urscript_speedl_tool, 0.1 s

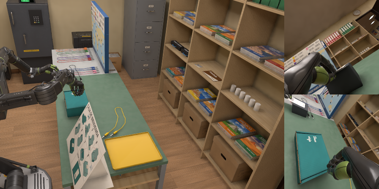R -390 870 1376, 0 100 0, 42 0 91, 0, tips 15 41 124, 21 51 126, 4 49 125, -12 51 121, -28 53 109. L -677 970 1865, 87 47 15, -46 88 -10, 0, tips 15 -41 124, 21 -54 126, 4 -55 125, -13 -53 122, -28 -51 109. Base. Camera 1899, 4 52 85, 100 -7 0

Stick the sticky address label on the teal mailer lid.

speedl(in_tool([0.000, 0.000, 0.000, 0.00, 0.00, 0.00]), a=5) # right
rq_move(254) # right
set_thumb([0.000, 0.000, 0.000]) # right
set_index([0.000, 0.000, 0.000]) # right
set_middle([0.000, 0.000, 0.000]) # right
set_ring([0.000, 0.000, 0.000]) # right
set_little([0.000, 0.000, 0.000]) # right
speedl(in_tool([0.000, 0.000, 0.000, 0.00, 0.00, 0.00]), a=5) # left
rq_move(255) # left
set_thumb([0.000, 0.000, 0.000]) # left
set_index([0.000, 0.000, 0.000]) # left
set_middle([0.000, 0.000, 0.000]) # left
set_ring([0.000, 0.000, 0.000]) # left
set_little([0.000, 0.000, 0.000]) # left
set_base([0.000, 0.000, 0.00])
